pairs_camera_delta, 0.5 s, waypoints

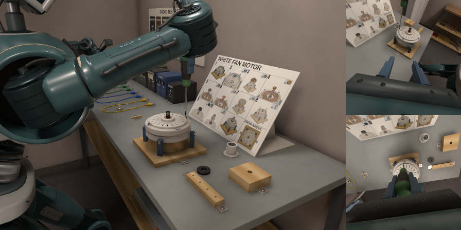R 46 -148 839, 0 93 37, 51 32 -80, 29. L -207 -128 999, 65 70 -29, -62 28 -73, 48. Base. Camera 436, 0 -93 -36

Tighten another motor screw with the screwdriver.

R: position x=+0 y=+7 z=+3 rotation rx=-0.1 ry=+6.2 rz=+2.5 grip=-27 | L: position x=+0 y=+0 z=+0 | base forward=+0 left=+0 turn_left=+0.0
